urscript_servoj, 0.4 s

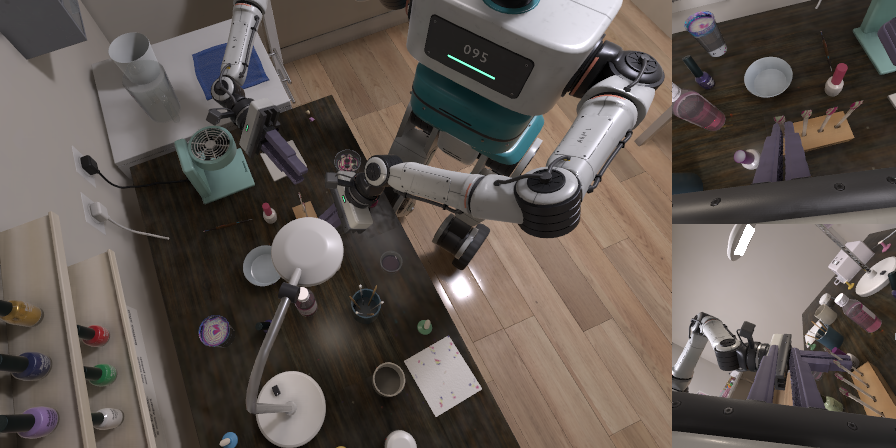R joints 59 75 -80 98 -4 54 -46, 459 -191 224, 22 97 -10, 41 -19 -89, 18. L joints 97 2 -118 95 -127 46 80, 505 -121 81, 48 -36 -80, -59 -81 0, 4. Torso joints 325. Base. Camera 755 174 994, -30 -27 -91, -61 79 -4
servoj([1.0218, 1.3156, -1.3915, 1.7074, -0.0683, 0.9381, -0.7947]) # right
rq_move(219) # right
servoj([1.7001, 0.0379, -2.0678, 1.6632, -2.2139, 0.7988, 1.3935]) # left
rq_move(246) # left
set_torso([0.325])
set_base([0.000, 0.000, 0.0000])

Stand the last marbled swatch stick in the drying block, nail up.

servoj([1.6727, 0.0336, -2.0762, 1.6497, -2.2438, 0.7947, 1.4033]) # left
rq_move(226) # left
set_base([0.000, 0.000, -0.0003])
